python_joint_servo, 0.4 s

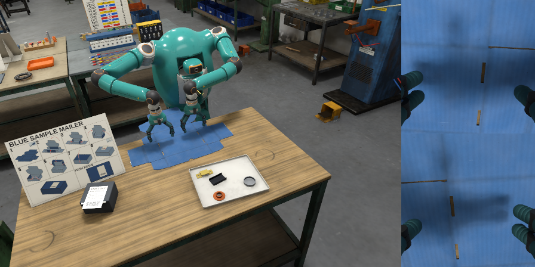R joints 62 78 -65 112 85 -77 -39, 402 -311 876, 0 2 -100, 3 100 2, 98, tips 0 -59 146, 12 56 147, -12 56 147. L joints 88 9 -74 74 79 -86 -10, 407 -125 877, 0 -1 -100, 3 100 -1, 98, tips 0 59 146, 12 -56 147, -12 -56 147. Torso joints 486. Base. Camera 1575 -541 1739, -75 29 -59, 41 91 -7
right.servo_j([1.085, 1.354, -1.129, 1.961, 1.476, -1.340, -0.682])
right.gripper.move(0.098)
right.move_thumb(0.000, -0.059, 0.146)
right.move_index(0.012, 0.056, 0.147)
right.move_middle(-0.012, 0.056, 0.147)
left.servo_j([1.539, 0.160, -1.297, 1.294, 1.381, -1.500, -0.172])
left.gripper.move(0.098)
left.move_thumb(0.000, 0.059, 0.146)
left.move_index(0.012, -0.056, 0.147)
left.move_middle(-0.012, -0.056, 0.147)
torso.move(0.486)
base.move(0.000, 0.000, 0.000)

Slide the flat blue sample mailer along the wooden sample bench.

right.servo_j([1.043, 1.323, -1.150, 1.932, 1.424, -1.297, -0.687])
right.gripper.move(0.079)
right.move_thumb(0.000, -0.049, 0.146)
right.move_index(0.012, 0.045, 0.147)
right.move_middle(-0.012, 0.045, 0.147)
left.servo_j([1.497, 0.137, -1.326, 1.261, 1.346, -1.461, -0.188])
left.gripper.move(0.080)
left.move_thumb(0.000, 0.049, 0.146)
left.move_index(0.012, -0.046, 0.147)
left.move_middle(-0.012, -0.046, 0.147)
